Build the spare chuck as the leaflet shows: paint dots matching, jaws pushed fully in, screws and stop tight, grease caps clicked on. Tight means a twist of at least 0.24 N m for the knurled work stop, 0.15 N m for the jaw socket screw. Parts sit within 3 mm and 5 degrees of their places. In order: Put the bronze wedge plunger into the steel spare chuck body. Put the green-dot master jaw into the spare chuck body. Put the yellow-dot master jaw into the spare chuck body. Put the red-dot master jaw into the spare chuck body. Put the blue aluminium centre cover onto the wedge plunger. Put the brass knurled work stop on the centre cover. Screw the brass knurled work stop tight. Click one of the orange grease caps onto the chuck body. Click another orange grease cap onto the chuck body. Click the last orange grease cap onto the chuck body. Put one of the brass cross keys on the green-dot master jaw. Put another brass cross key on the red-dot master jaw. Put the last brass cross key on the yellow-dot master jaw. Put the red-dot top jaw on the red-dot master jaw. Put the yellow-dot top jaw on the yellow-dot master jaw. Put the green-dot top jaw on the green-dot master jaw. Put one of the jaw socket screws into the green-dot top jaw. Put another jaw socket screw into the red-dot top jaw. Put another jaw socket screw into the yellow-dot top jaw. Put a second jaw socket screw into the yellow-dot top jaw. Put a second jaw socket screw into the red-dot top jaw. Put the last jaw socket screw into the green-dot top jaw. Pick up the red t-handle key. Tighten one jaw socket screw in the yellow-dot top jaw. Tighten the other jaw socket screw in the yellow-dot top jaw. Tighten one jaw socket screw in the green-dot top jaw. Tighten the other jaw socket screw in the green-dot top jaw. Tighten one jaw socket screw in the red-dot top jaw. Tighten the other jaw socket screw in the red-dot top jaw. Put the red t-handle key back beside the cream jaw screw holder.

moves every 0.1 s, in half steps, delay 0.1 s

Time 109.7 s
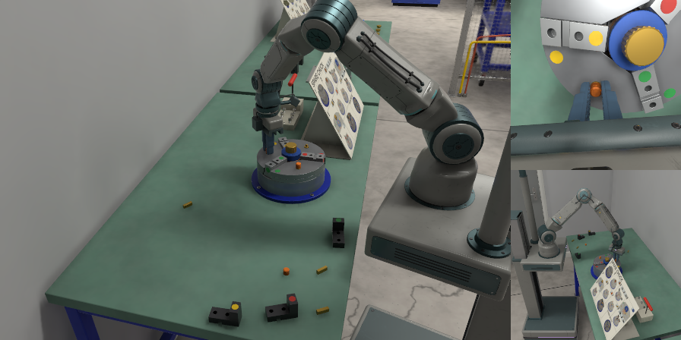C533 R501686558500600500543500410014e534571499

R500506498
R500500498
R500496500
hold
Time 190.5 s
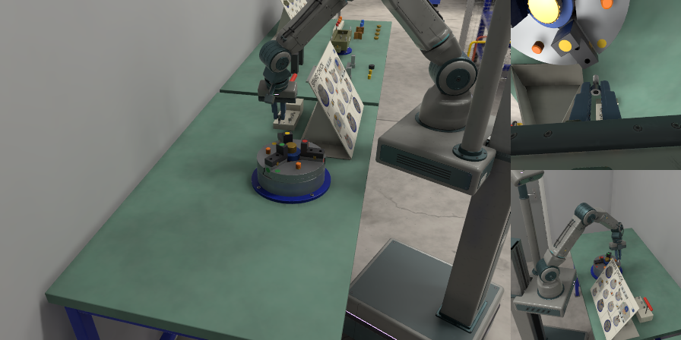C533 R510665574505595530402499520012e577561579

R477480397500502500500
R479486398500504500500
R478496400
R483524419500502500500
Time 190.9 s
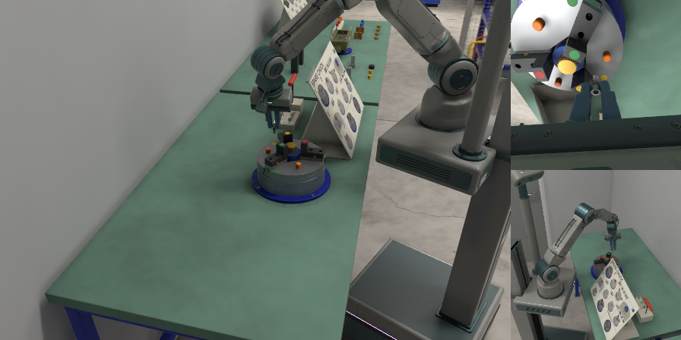C533 R505661548507595530403500523012e571568566

R489548446
R492550473
R498536491
R502516500
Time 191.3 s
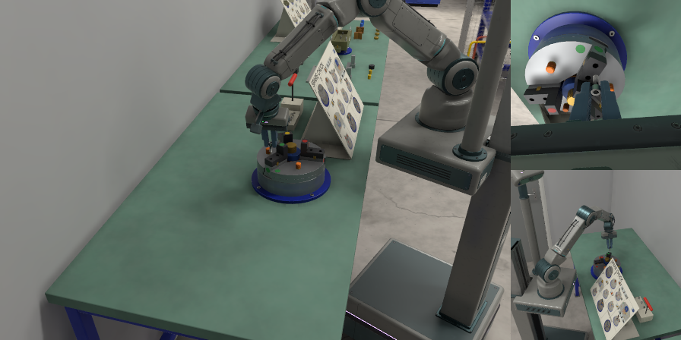C533 R503670538507595531403500523012e566574561

R501504502
hold
hold
R498506501498500500500
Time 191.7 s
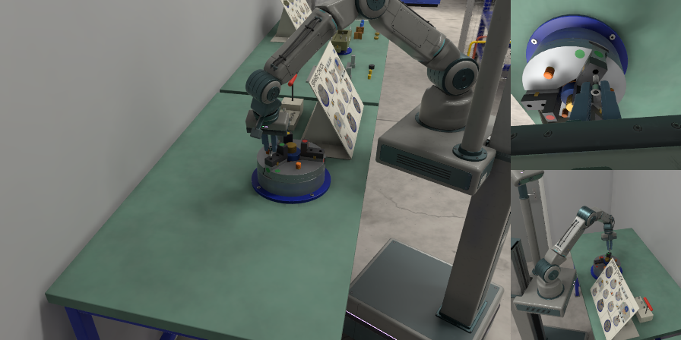C533 R503671538507595530403500523012e566575561

R498510501
R500512502498500500500
R500512500
R500512500
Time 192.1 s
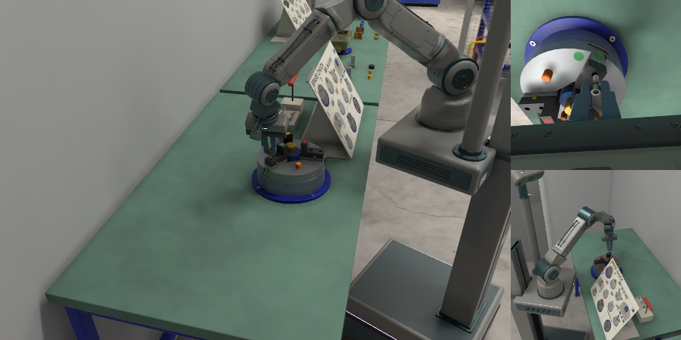C533 R503673538507595529403500523012e565575561

R500510500
hold
hold
R500500500
hold
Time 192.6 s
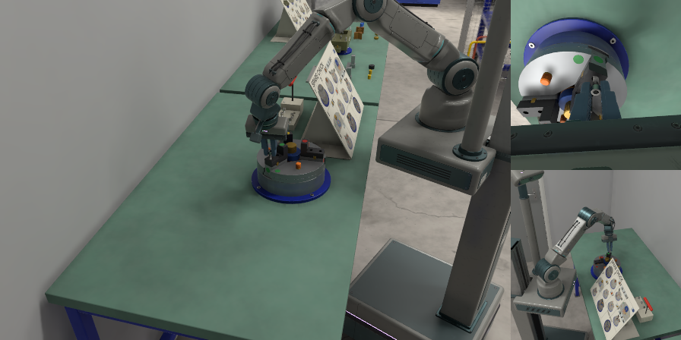C533 R503675538507595529403500523012e565576561

hold
R500506500
R500512500
R500516500
R500514500
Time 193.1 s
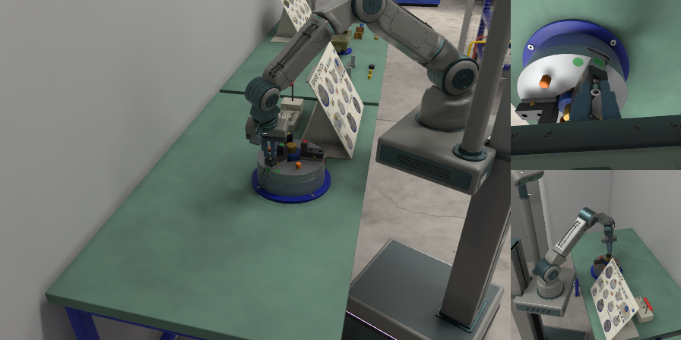C533 R503677538507595529403500523012e564577561

R502508500
R502504500500500500514
hold
hold
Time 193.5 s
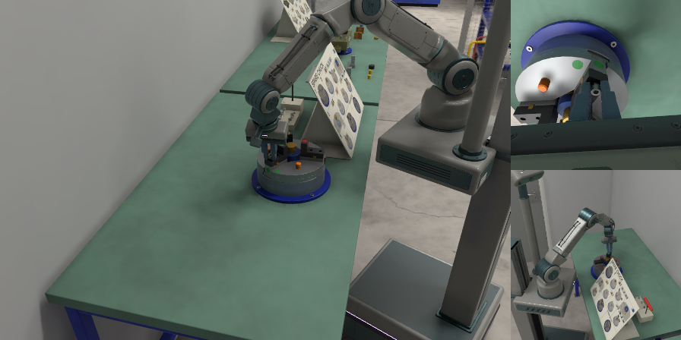C533 R503678538507595529403500523025e564578561

hold
R500496502
R500486502
R499472504
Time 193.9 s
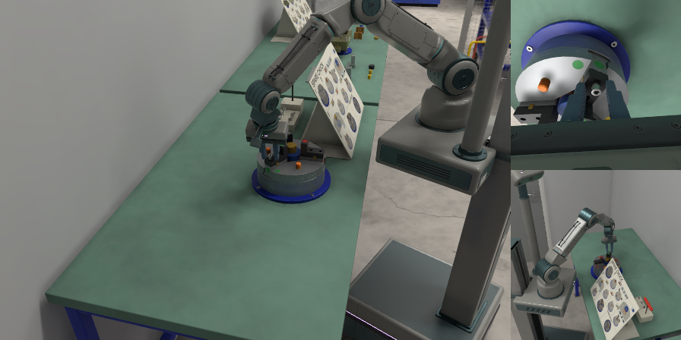C533 R503678538507595529403500523026e564577561

R503456519500502500503
R507446539
R511460569500502500500
R513480594500502500500
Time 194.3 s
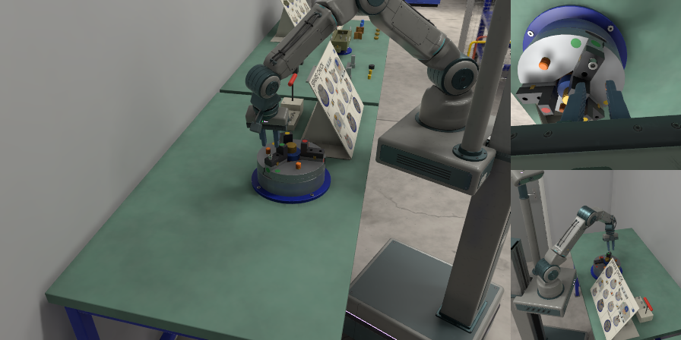C533 R504669544507595529403500524026e567573564

R513492604500504500503
R514496607
R515502605500502500500
R515508605500504500500
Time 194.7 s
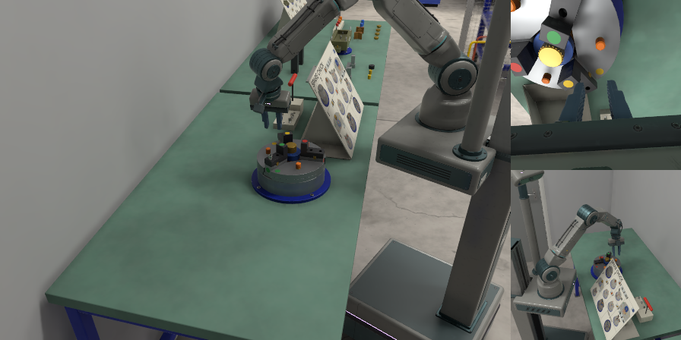C533 R507668569508595529404500526029e573565577

R515516605
R515522603500502500500e508496535
R513524602500502500500
R514526600500504500500
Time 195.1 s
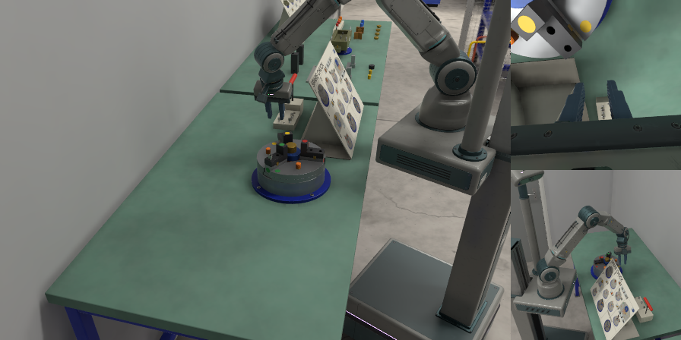C533 R509672592508596528404500529029e574564586

R515528603
R513526602502502500500
R514526600502504500500
R514528600
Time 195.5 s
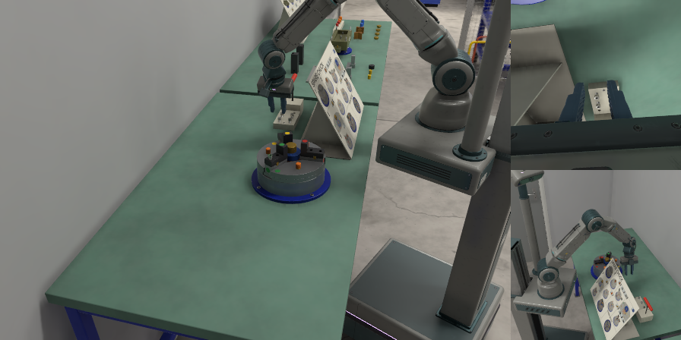C533 R512678614509595529405500531029e574566596

R515526603500502500500
R515526603500502500500
R514526600500504500500
R514526600
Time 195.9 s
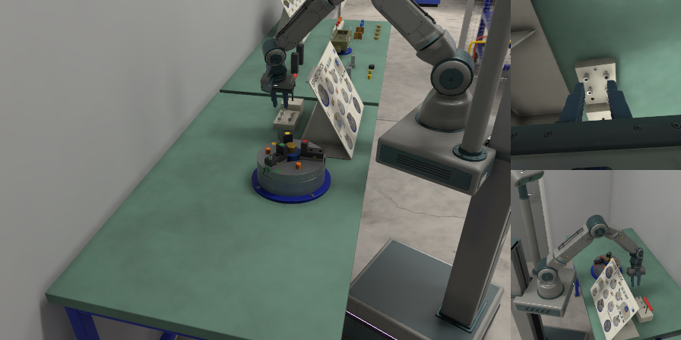C533 R514684637510595528406500533029e574570607

R515526597502502500500
R513526588502502500500
R513530571
R514534557
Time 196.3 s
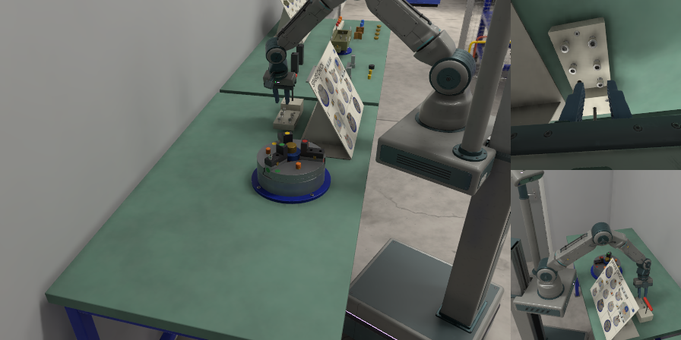C533 R517690656511595528406500535029e573576616

R512528540
R510520525
R505510514
hold
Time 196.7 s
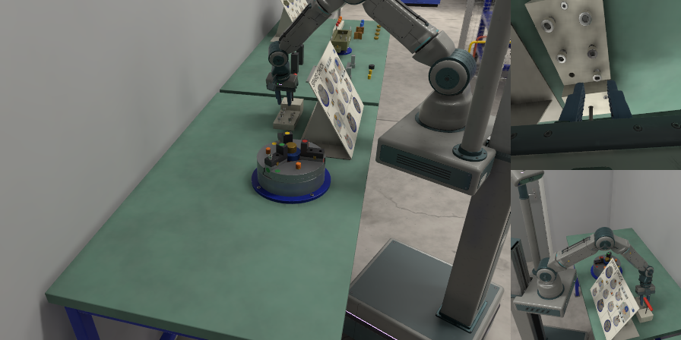C533 R519695662511595529406500534029e573579620

hold
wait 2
R500506500
R498514500
R498522500
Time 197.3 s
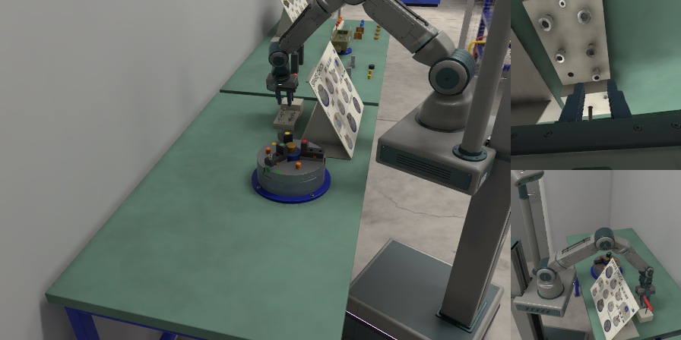C533 R519696662510595529406500535029e572580620

R498528500
R498526500
R500518500
hold
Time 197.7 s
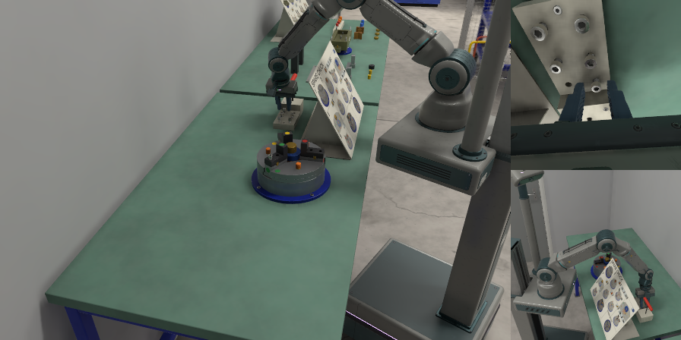C533 R518701662511595529406500535029e570583621

R500502500
hold
R500500500500500500471
hold
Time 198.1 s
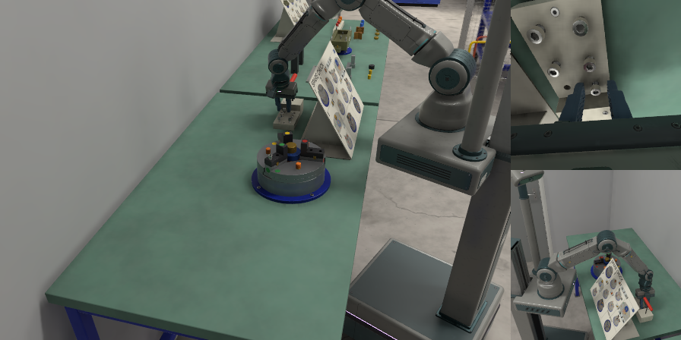C533 R518702662510595529406500535026e570583621

hold
hold
R500494500
R500482500
R499468496
